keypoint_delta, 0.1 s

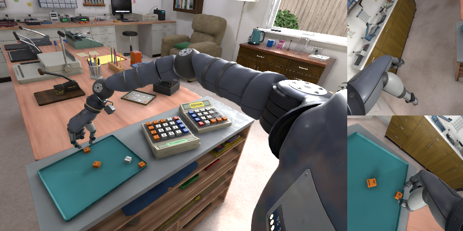R -305 487 523, 0 100 0, -80 0 -60, 14, tips 15 26 124, 15 67 125, 6 43 75, -10 40 66, -21 39 60. L -258 241 -26, 0 100 0, 98 0 -19, 96, tips 15 12 123, 21 -106 124, 4 -106 125, -13 -107 122, -28 -104 102. Base. Camera 534, 3 55 84, 100 -6 0

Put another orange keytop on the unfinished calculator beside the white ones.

R500518500t500500500i500500500r501500500l500500499 L500500500 B500500500
